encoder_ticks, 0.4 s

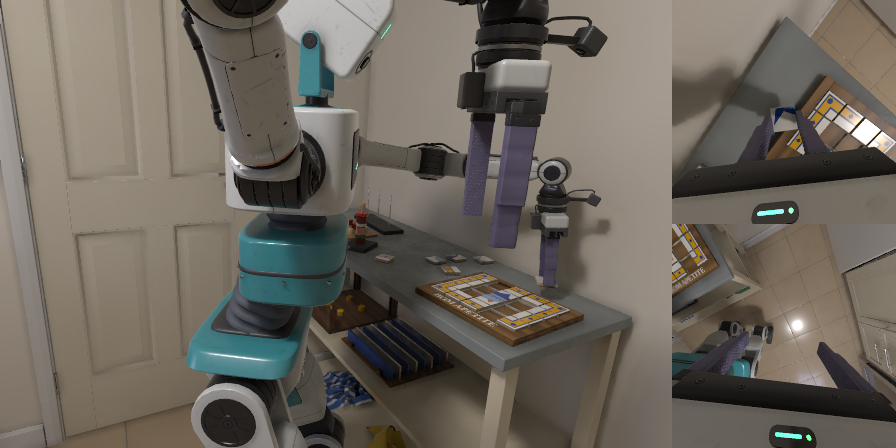R joints -1 126 30 117 -45 95 -141, 312 -311 318, 0 0 -100, 0 -100 0, 128. L joints 81 26 -77 59 77 -88 21, 621 215 59, 8 -2 -100, -18 -98 0, 44. Torso joints 364. Base. Camera 177 -799 433, -8 96 -26, 100 9 4
2036,3482,2387,3375,1531,3125,441,128,2965,2347,1167,2722,2923,1046,2291,44,364,0,0,2048

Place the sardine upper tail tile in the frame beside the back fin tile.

2036,3482,2387,3374,1531,3125,441,128,2967,2367,1149,2794,2972,1050,1873,38,364,0,0,2048
